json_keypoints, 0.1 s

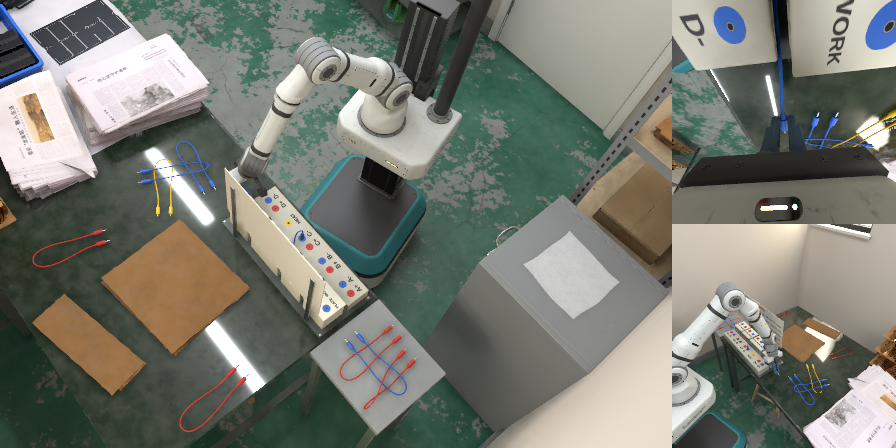R 487 -270 69, -12 -35 -93, 95 -31 0, 11. Base. Camera 1410 468 1888, -46 -19 -87, -54 84 10
{"arm": {"points": [502.0, -227.5, 180.4, 472.9, -265.1, 69.2, 502.1, -274.7, 69.0]}, "base": [0.0, 0.0, 0.000]}

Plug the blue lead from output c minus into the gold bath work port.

{"arm": {"points": [495.0, -234.9, 215.5, 477.6, -249.0, 97.2, 495.9, -257.2, 97.2]}}
